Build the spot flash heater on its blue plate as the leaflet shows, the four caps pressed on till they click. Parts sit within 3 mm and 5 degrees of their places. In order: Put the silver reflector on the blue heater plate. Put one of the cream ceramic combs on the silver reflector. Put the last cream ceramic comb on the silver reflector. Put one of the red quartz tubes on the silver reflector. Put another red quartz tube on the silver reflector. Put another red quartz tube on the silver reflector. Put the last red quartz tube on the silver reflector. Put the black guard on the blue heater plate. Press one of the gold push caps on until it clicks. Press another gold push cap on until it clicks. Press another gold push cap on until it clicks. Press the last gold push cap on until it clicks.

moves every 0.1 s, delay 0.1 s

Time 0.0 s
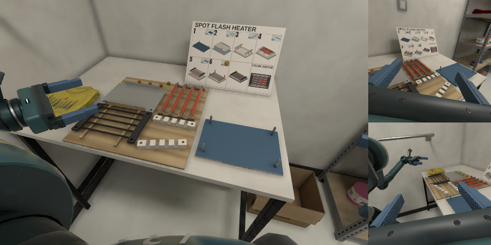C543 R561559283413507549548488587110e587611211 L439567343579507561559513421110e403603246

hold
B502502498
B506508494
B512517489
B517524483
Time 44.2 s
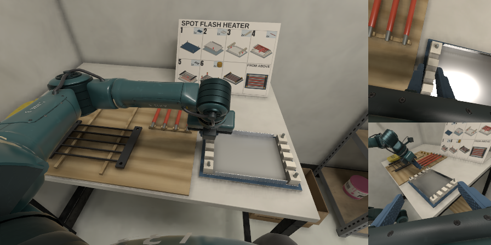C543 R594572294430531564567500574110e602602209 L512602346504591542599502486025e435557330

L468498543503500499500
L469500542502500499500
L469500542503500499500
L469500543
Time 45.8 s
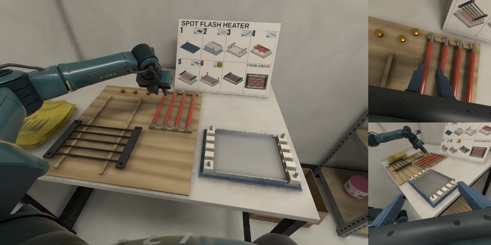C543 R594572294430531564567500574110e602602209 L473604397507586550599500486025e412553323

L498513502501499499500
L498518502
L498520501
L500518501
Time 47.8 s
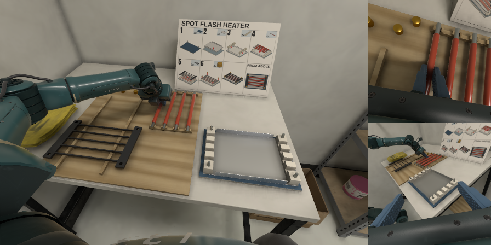C543 R594572294430531564567500574110e602602209 L472617398507586551599500486013e413558322

L501480499
L506467496500503500500
L512463492500507501500
L522472486500512501500
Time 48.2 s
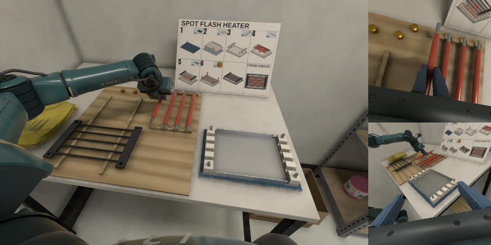C543 R594572294430531564567500574110e602602209 L475605396509586551598500482013e412555322

L530488481500517500500
L535498479500519500500e505499503
L535500479500519500500e505498503
L535500478500519500500
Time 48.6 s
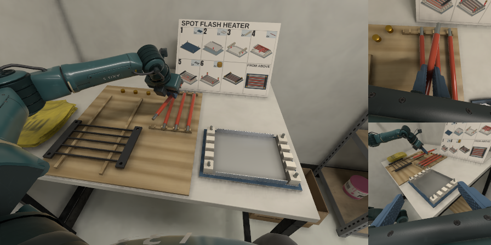C543 R594572294430531564567500574110e602602209 L489602388522586546590500457013e414553323

L534500477500519500500
L534500477500519500500
L534500477500519500500
L534500478500519500500
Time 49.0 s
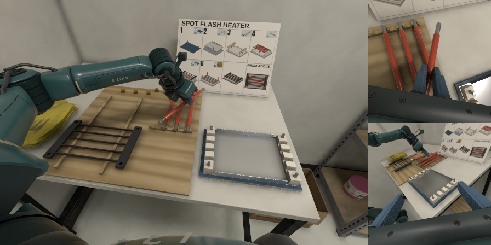C543 R594572294430531564567500574110e602602209 L503602379534586538575500434013e418555325

L534500478500519500500
L533499478500519500500
L533499477500519500500
L533500477500519500500
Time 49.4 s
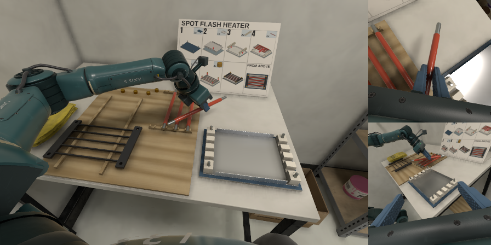C543 R594572294430531564567500574110e602602209 L518602370543586527553500415013e425556328

L533500477500519500500
L533500477500519500500
L533499477500519500500
L533499477500519500500
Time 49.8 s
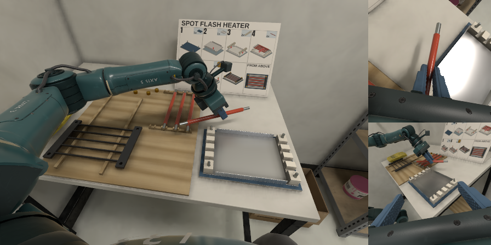C543 R594572294430531564567500574110e602602209 L532602360549586514528500404013e435557330

L533500477500519500500e526499504
L532500477501519500500
L531500478501518500500
L528505479500516500500
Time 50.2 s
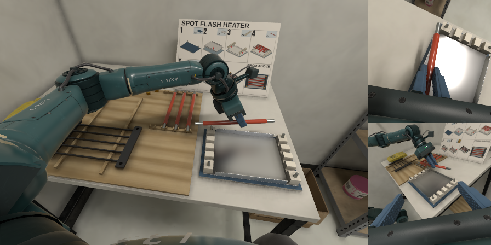C543 R594572294430531564567500574110e602602209 L546602351550586500500500400013e447557331

L524511482500514500500
L514516489500509500500
L506517496
L501512500
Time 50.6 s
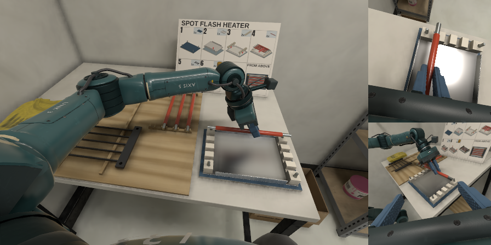C543 R594572294430531564567500574110e602602209 L553608346550586493486500401013e454560330

hold
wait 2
L500500500
L501502500500501500500
L501504499
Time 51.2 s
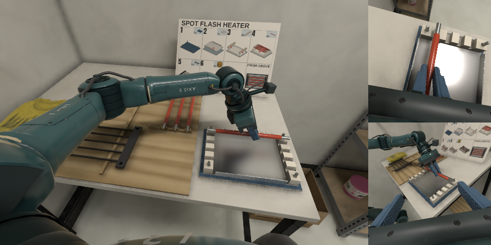C543 R594572294430531564567500574110e602602209 L553609346550586493486500401013e454561330

L501505499
L500506500
L500506501
L500506500
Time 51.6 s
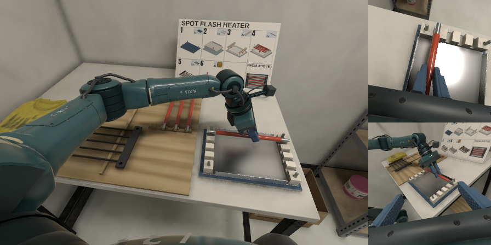C543 R594572294430531564567500574110e602602209 L553612346550586492485500401013e454562330

L500506500
L500506500
L500505500
L500505500
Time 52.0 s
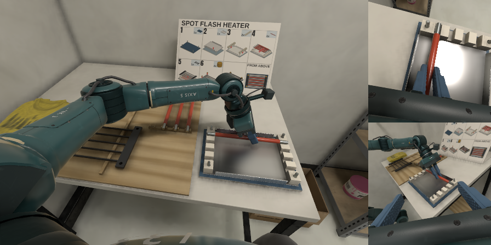C543 R594572294430531564567500574110e602602209 L553614346550586492485500401013e454563330

L500505500
L500505500
L500505500
L500505500
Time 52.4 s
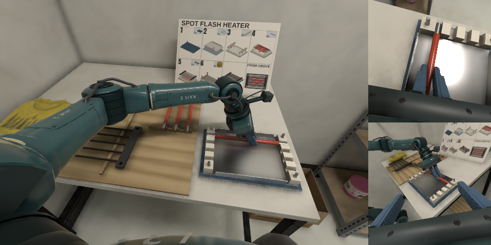C543 R594572294430531564567500574110e602602209 L553617346550586492485500401013e454564329

hold
hold
L500500500500500500500
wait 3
L500500500500500500510
L500500500500500500509
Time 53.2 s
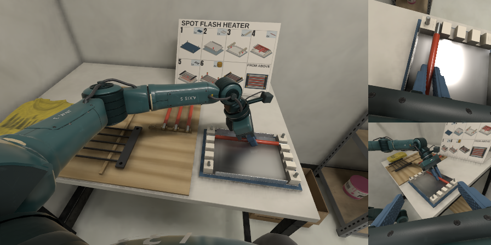C543 R594572294430531564567500574110e602602209 L553617346550586493485500401013e454565329

hold
hold
L500497500
L500490500500500501500
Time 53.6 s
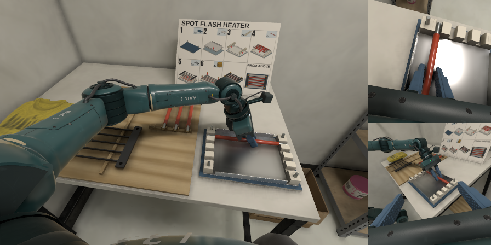C543 R594572294430531564567500574110e602602209 L553617346550586493485500401022e454564329

L498478501500499501500
L495465503500497500503
L489462508500493500500
L481473515500487500500
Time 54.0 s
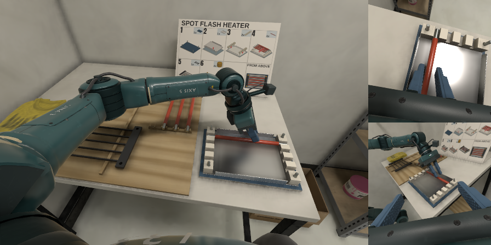C543 R594572294430531564567500574110e602602209 L552606347550586494489500401025e452559331

L475487520500483500500
L473496522500482500500
L473499522499482500500
L472501522499481500500
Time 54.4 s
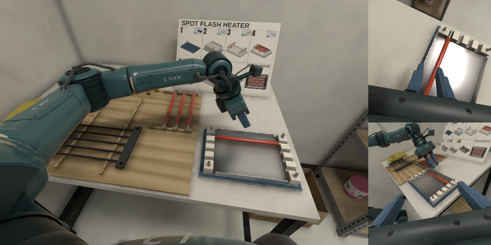C543 R594572294430531564567500574110e602602209 L542600355550586507513501401025e441556331

L472501522500481500500
L472501522500481500500
L472501522500481500500
L471500522500481500500
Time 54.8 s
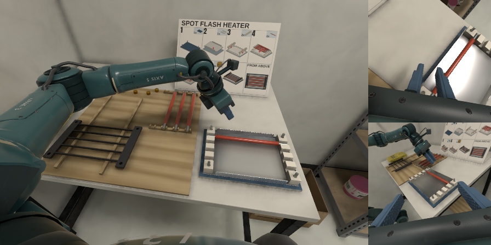C543 R594572294430531564567500574110e602602209 L529600364546586520540500408025e432556330

L471500522500481500500
L471500522500482500500
L471501522500482500500
L471500522500481499500e488495497
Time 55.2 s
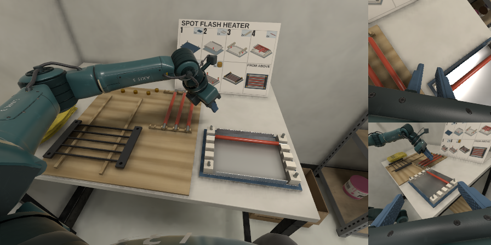C543 R594572294430531564567500574110e602602209 L517600373539586532563500423025e426555328

L471500521500481499500
L471499521500481500500
L471501521500481500500
L471500522500481500500
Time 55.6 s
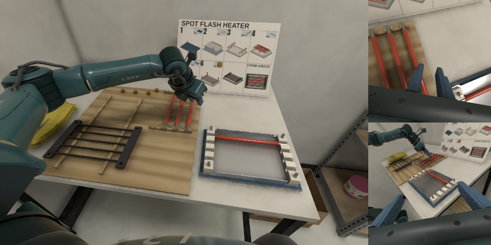C543 R594572294430531564567500574110e602602209 L504600382529586542582500443025e421554327

L470501522500481500500
L470500521500481500500
L471501520500482500500
L472500519500483500500
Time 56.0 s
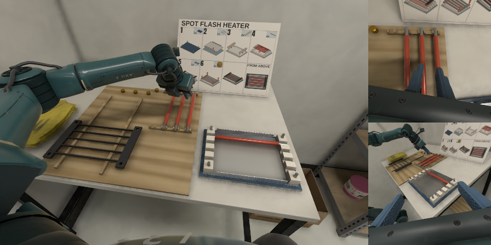C543 R594572294430531564567500574110e602602209 L492601391516586549595500468025e419554326

L476503517500485500500
L485509511500490500500
L494512505500495500500
L498508501
